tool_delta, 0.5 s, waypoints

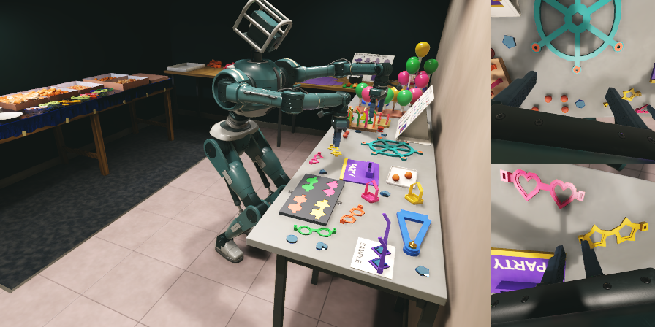R 425 567 1449, 0 100 -1, 5 1 100, 26. L 651 467 1614, 0 100 0, -64 0 -77, 110. Base. Camera 1349, 0 42 91, 100 -1 0

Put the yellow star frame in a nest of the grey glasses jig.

R487511512500499499500 B500500500
